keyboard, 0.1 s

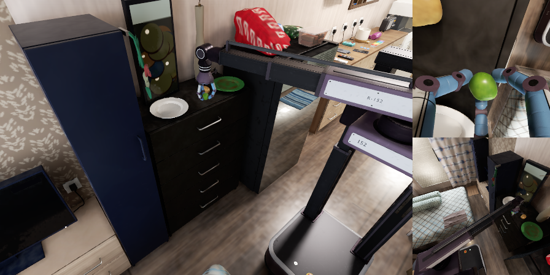R -10 639 1131, 0 100 0, 36 0 -93, 30, tips 0 -22 146, 21 12 146, -21 12 146. Camera 1719, 0 64 77, 100 1 0

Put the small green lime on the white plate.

> x15
